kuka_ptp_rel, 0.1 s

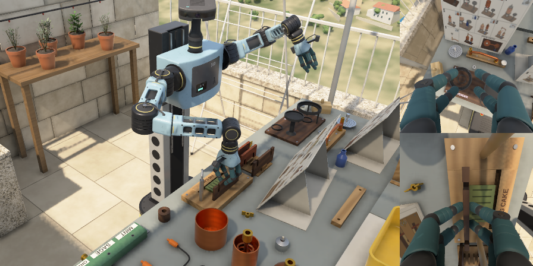R joints 87 66 -92 105 -92 86 40, 460 -301 80, -1 0 -100, -100 1 1, 4, tips 19 -10 129, 19 10 130, -19 10 130, -19 -10 130. L joints 112 85 -78 123 -99 100 -39, 440 388 323, 51 21 -83, 31 -95 -5, 28, tips 19 22 131, 19 -22 131, -19 -22 131, -19 22 131. Torso joints 605. Base. Camera 1090 -1294 1008, -52 67 -53, 78 62 3

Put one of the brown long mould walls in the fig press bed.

R: GRIP(5.2)
R: SET_thumb({thumb_x 0.0, thumb_y -3.2, thumb_z 0.0})
R: SET_index({index_x 0.0, index_y 1.1, index_z 0.0})
R: SET_middle({middle_x 0.0, middle_y 1.1, middle_z 0.0})
R: SET_ring({ring_x 0.0, ring_y -3.2, ring_z 0.0})
L: GRIP(27.8)
